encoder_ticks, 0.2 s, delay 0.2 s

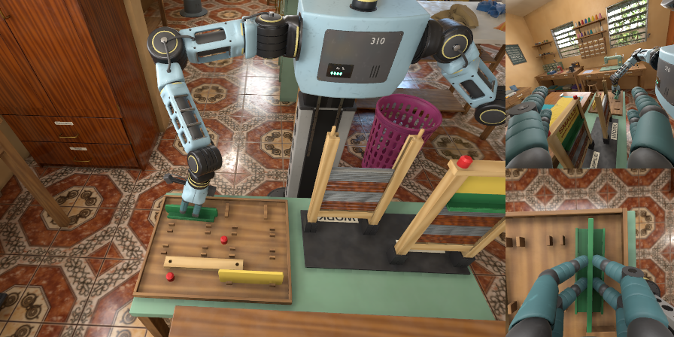R joints 90 80 -126 109 -118 68 42, 367 -457 821, -1 -31 -95, -100 3 0, 2, tips 18 -8 131, 19 10 131, -19 9 131, -19 -9 131. L joints 7 45 55 118 -45 96 -128, 315 322 1295, 35 -93 -7, -92 -33 -22, 112, tips 19 66 131, 19 -66 131, -19 -66 131, -19 66 131. Torso joints 730. Base. Camera 890 -250 1556, -69 -2 -73, -4 100 1
3077,2954,618,3284,700,2823,2523,2,18,-8,131,19,10,131,-19,9,131,-19,-9,131,2132,2562,2679,3389,1540,3135,589,112,19,66,131,19,-66,131,-19,-66,131,-19,66,131,730,0,0,2048

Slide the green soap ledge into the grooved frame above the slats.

3077,2954,618,3284,700,2823,2523,0,18,17,114,19,-28,101,-19,-30,100,-19,28,102,2132,2562,2680,3388,1540,3136,589,112,19,66,131,19,-66,131,-19,-66,131,-19,66,131,730,0,0,2048
